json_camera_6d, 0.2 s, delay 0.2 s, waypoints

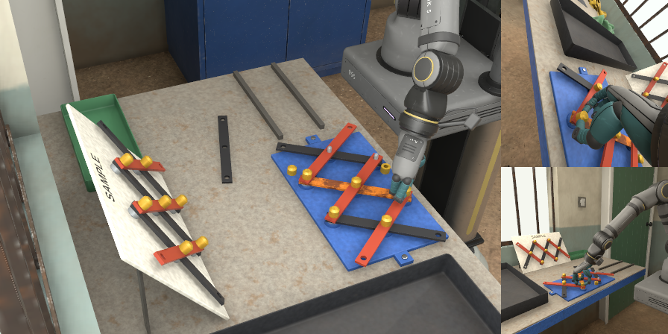R 263 47 1170, 4 67 74, -53 64 -55, 5, tips 14 25 91, 16 49 91, 6 36 56. Base. Camera 830, 2 -75 -66
{"arm": {"position": [0.263, 0.047, 1.170], "rotation": [0.846, 0.373, -0.380, -0.532, 0.641, -0.553], "gripper": 0.005, "thumb": [0.014, 0.025, 0.091], "index": [0.016, 0.049, 0.091], "middle": [0.006, 0.036, 0.056]}, "base": [0.000, 0.000, 0.000]}

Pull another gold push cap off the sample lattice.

{"arm": {"position": [0.262, 0.050, 1.168], "rotation": [0.847, 0.361, -0.390, -0.500, 0.791, -0.353], "gripper": 0.000, "thumb": [0.017, 0.045, 0.079], "index": [0.019, 0.031, 0.078], "middle": [0.006, 0.037, 0.053]}, "base": [0.001, -0.001, 0.000]}
